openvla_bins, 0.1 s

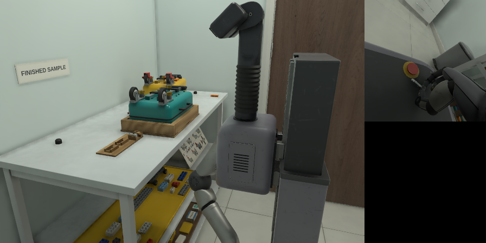R 125 647 903, 3 96 29, -89 16 -43, 4, tips 15 26 90, 16 48 91, 6 38 53, -8 36 47. Base. Camera 1153, -1 -95 -31

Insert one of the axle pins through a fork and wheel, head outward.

128 128 128 128 128 128 0 128 128 128 128 128 128 128 128 128 128 128 128 128 128 128
